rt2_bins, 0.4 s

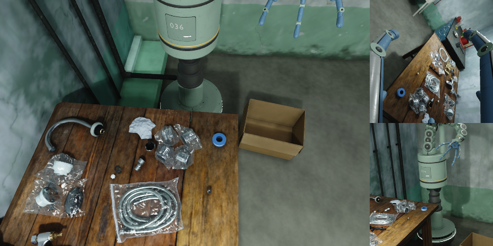R 348 375 440, 90 -5 -44, -1 -100 9, 182, tips 0 -100 192, 95 -31 192, 59 81 192, -59 81 192, -95 -31 192. Camera 931 219 833, -48 -14 -87, -21 98 -4

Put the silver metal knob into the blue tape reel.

0 145 123 120 139 134 132 19 128 138 128 119 131 128 122 121 128 134 121 128 137 131 128
